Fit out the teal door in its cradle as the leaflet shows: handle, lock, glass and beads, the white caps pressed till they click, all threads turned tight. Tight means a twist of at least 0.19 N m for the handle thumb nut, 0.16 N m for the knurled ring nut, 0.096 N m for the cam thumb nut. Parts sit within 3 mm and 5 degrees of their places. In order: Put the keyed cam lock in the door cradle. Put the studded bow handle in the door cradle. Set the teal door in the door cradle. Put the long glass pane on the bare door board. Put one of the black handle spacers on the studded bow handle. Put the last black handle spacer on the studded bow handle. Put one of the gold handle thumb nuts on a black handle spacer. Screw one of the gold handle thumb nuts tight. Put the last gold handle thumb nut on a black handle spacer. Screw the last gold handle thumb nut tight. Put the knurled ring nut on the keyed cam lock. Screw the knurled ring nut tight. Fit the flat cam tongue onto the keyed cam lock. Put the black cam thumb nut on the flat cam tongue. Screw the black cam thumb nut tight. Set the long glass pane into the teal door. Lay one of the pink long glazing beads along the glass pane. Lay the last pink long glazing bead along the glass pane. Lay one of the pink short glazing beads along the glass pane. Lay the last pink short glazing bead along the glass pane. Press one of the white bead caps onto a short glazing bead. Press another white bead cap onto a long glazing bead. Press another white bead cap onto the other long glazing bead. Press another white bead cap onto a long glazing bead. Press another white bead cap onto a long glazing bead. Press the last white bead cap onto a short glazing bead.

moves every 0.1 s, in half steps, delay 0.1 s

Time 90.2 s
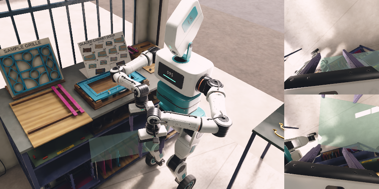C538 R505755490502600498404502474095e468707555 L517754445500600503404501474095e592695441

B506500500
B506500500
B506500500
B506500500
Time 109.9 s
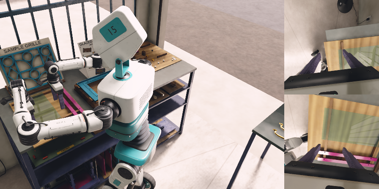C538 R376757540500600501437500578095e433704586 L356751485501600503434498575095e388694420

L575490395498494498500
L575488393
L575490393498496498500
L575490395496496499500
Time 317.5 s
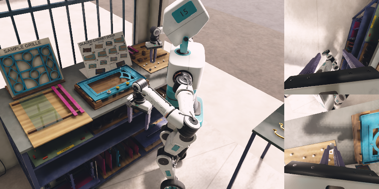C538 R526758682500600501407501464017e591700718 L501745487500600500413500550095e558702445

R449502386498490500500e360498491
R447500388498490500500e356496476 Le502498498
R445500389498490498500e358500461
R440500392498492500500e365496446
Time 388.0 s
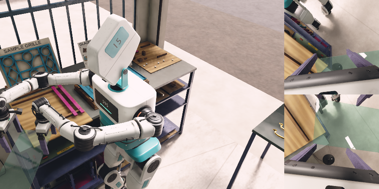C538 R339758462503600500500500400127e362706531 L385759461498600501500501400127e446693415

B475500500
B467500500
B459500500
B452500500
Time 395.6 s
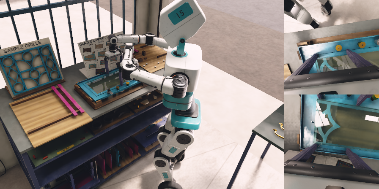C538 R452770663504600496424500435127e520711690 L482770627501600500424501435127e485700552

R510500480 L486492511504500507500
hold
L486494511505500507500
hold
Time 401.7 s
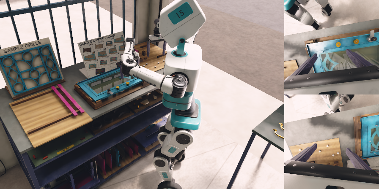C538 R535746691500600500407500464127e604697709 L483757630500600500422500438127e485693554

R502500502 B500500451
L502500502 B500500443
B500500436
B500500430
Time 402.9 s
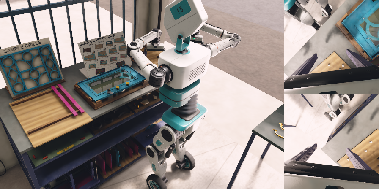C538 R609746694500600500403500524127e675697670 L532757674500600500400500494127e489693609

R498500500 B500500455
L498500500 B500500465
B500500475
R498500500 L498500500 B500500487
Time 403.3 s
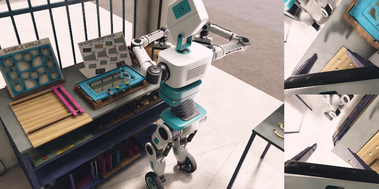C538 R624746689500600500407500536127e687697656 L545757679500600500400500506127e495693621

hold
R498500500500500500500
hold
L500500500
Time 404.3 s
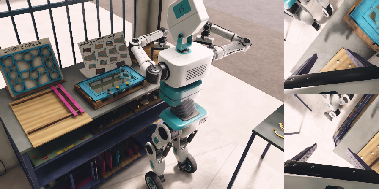C538 R625746689500600500407500537127e689697653 L541757676500600501400500499127e490693621

L403502432498450498460e401496434
L398502429498448498460e405496425
L396502427498446500460e409496414
L393502425498444500460
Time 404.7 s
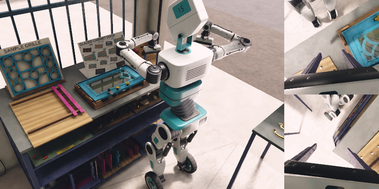C538 R625746689500600500407500537127e689697653 L521757662500600501407501463087e468692607

L393500425498444500460
L394502427498444500460
L394502427498446500460
L394502427498446498500e458500392
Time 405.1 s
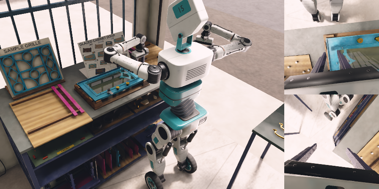C538 R625746689500600500407500537127e689697653 L498757646500600502430501428047e452693585

L396500427498446498500
L396500427498446500500
L394502427498446500500
L394502427498444500500
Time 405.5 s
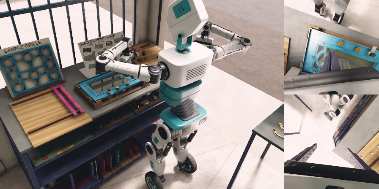C538 R625746689500600500407500537127e689697653 L475758629500600501465502406004e444694560

L396502427498444500500
L396502429498446500500
L396502429498446502500
L396502427498446502500e515502432
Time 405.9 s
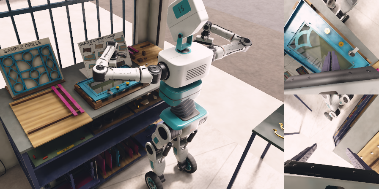C538 R625746689500600500407500537127e689697653 L452758614501600501506501400004e444697538

L396502427498446500500e516502438
L398502431500448500500e516504448
L408506437500452502500
L422512446498458502500
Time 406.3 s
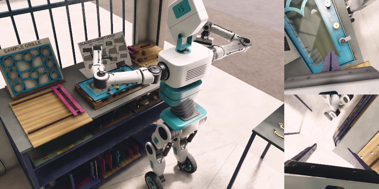C538 R625746689500600500407500537127e689697653 L429759598501600501546501411004e448698525

L450524465498472500500
L477532486498486502500
L493524497
hold
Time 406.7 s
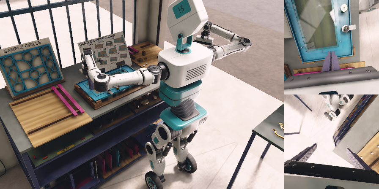C538 R625746689500600500407500537127e689697653 L418763590500600501564500424004e449700521

L500500500500500500500
hold
hold
hold
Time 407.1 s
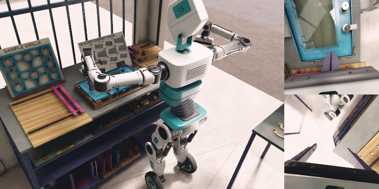C538 R625746689500600500407500537127e689697654 L418764589500600500565500424004e449700521

L504508499
L506514499
L504518497
L502518500
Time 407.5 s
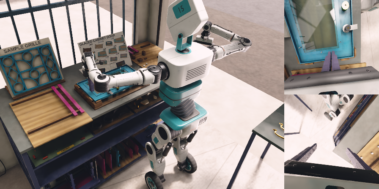C538 R625746689500600500407500537127e689697654 L418766589500600500565500424004e449700521

L500516500
L500512502
L500508500
L500506500
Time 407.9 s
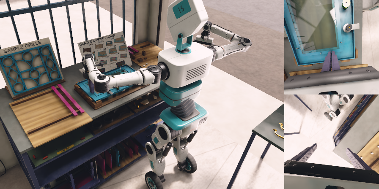C538 R625746689500600500407500537127e689697654 L418770589500600500565500424004e449701521

L500502502
L503500504
L505500503
L505500503
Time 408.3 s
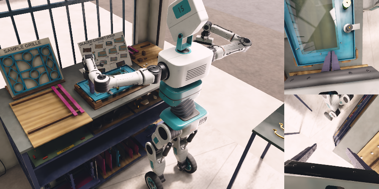C538 R625746689500600500407500537127e689697654 L419770590500600500565500424004e449701521

hold
L503500504
L503500504
L503500504
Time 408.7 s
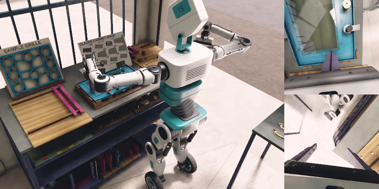C538 R625746689500600500407500537127e689697654 L419770590500600500565500424004e449701521

hold
hold
L497496496
L495492495
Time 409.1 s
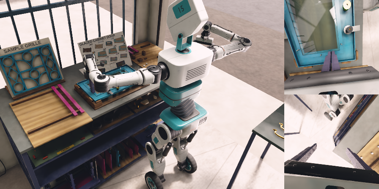C538 R625746689500600500407500537127e689697654 L420770591500600500565500424004e449701521

L495480497
L500470498
L500478498
L500492500
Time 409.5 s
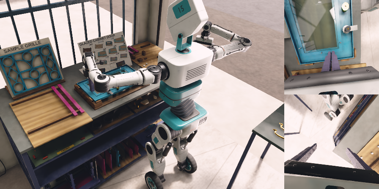C538 R625746689500600500407500537127e689697654 L419765590500600500565500424004e449700521

hold
hold
hold
L497480496500510500532
L491464494500524500500
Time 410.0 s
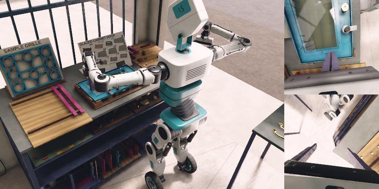C538 R625746689500600500407500537127e689697654 L419765590500600500565500424004e449700521

L472468483500544500500
L454484475500562500500
L440494467500576500500
L433500462500582500500
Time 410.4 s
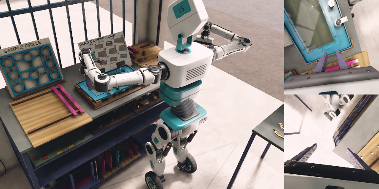C538 R625746689500600500407500537127e689697654 L413759587500600501538501408036e449700521

L433502462498584500500
L436508464498584502500e498494513
L440522467500584502500
L447534470500582502500
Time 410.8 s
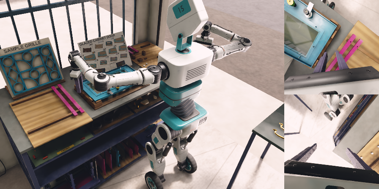C538 R625746689500600500407500537127e689697653 L399760578501600500477500403036e448699522

L456544476498574502500
L466544482498562502500
L479542488500542502500
L489536494500522502500
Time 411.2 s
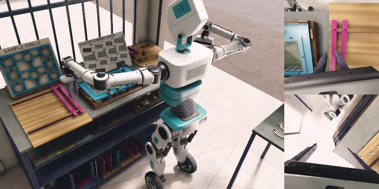C538 R625746689500600500407500537127e689697653 L389768573501600500429501429036e447700526

L495520497500510502500
L500506500
hold
L500500500
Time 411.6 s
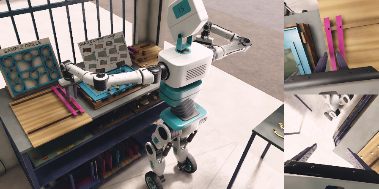C538 R625746689500600500407500537127e689697653 L388773572500600501422500437036e447702526

hold
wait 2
L500510500498498500500
L498520500
L498522500
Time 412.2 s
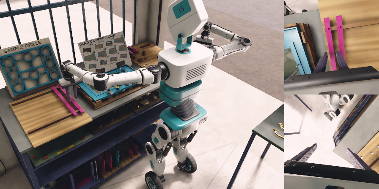C538 R625746689500600500407500537127e689697654 L388774572500600500423500437036e447702526

L500516500
L500508500
L500502500
hold
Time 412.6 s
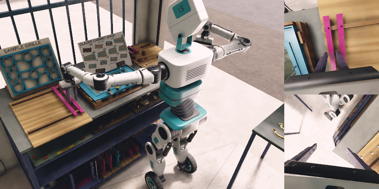C538 R625746689500600500407500537127e689697654 L388777572500600500423500437036e447703526

L500500500500500500464
hold
hold
hold
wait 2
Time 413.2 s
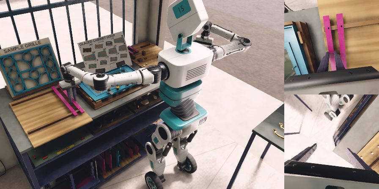C538 R625746689500600500407500537127e689697654 L388777572500600500423500437021e447703526

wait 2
L503478504500506500500
L506454509500514500500
L512436520500526500500
L518430531500538500500
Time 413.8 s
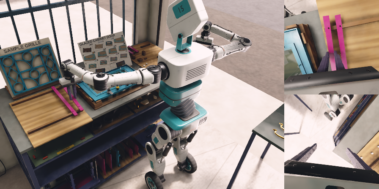C538 R625746689500600500407500537127e689697654 L389771573500600500418500443021e447702526

L529438545500546500500e497478515
L536452558500550500500
L543472571500550498500
L549490580500550498500
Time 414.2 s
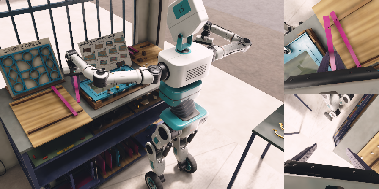C538 R625746689500600500407500537127e689697654 L395759584499600500403499475021e446698529

L553498583500550500500
L553500583502550500500
L551500584502550500500
L552500585502550500500
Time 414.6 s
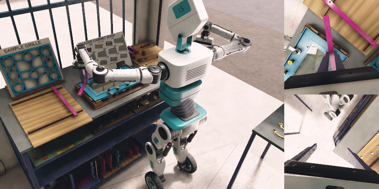C538 R625746689500600500407500537127e689697654 L406758602500600499401500513021e445697537

L554498585500550500500
L553498583500550500500e498488560
L551500584502550500500
L551500582502550498500
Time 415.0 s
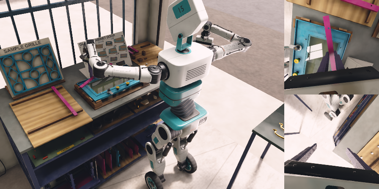C538 R625746689500600500407500537127e689697654 L418758621499600499413500550021e443696549

L544510569502544498500
L533518555502536500500
L519528533502524502500
L509530515500512500500
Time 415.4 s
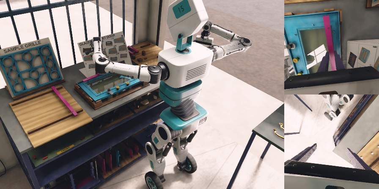C538 R625746689500600500407500537127e689697654 L427761635500600500433500574021e444697561

L503520505
hold
hold
hold
hold
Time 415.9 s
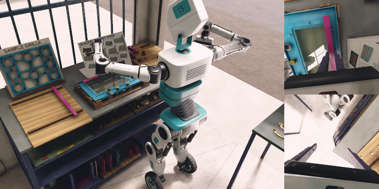C538 R625746689500600500407500537127e689697654 L427765636500600499435501576021e444698563

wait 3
L497500505
L495502507
L495502507
L493502507502500502500
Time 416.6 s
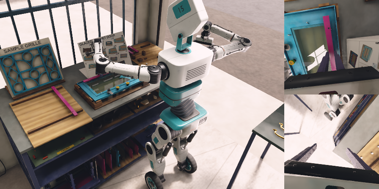C538 R625746689500600500407500537127e689697654 L427765637500600499435501576021e445699564

L493502507
L497504507
L499504504
L500504502
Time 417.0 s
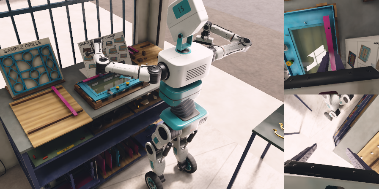C538 R625746689500600500407500537127e689697654 L426766638500600500435500576021e445699565

L500506500
L500510500
L500510500
L500510498
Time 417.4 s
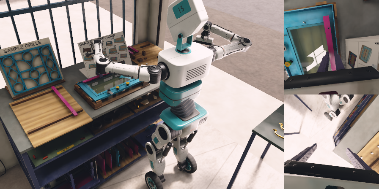C538 R625746689500600500407500537127e689697654 L425768639500600500435499576021e445700566

L500508498
L500508500
L500508500
L500506500
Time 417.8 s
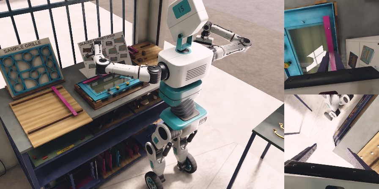C538 R625746689500600500407500537127e689697654 L425770638500600500435500576021e445701565

hold
L500502500
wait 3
L498502502
hold
hold
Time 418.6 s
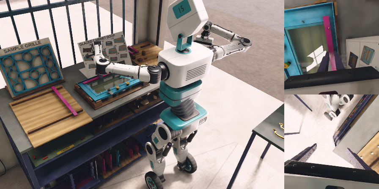C538 R625746689500600500407500537127e689697654 L425770638500600500435500576021e445701566

L498502500500500500500
hold
hold
L500502500500500500510
L500502500500500500506
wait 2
L498498502500498500505
